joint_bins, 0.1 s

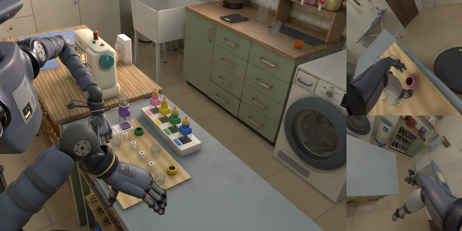R joints 42 74 -13 118 72 -90 31, 474 -385 378, 0 0 -100, 100 0 0, 96, tips 15 -12 123, 21 106 124, 4 106 125, -13 107 122, -28 104 102. L joints 13 75 -56 130 64 -35 -24, 295 204 59, 0 0 -100, -33 94 0, 60, tips 15 -9 125, 23 -84 125, 6 -84 126, -10 -40 66, -21 -39 59. Torso joints 817. Base. Camera 507 -902 987, 7 82 -57, 100 -6 4

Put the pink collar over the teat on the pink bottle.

128 128 128 128 128 128 128 255 128 128 128 128 128 128 128 128 128 128 128 128 128 128 128 128 127 127 126 128 129 127 160 128 128 128 128 128 128 128 128 128 128 128 128 128 128 128 128 128 128 128
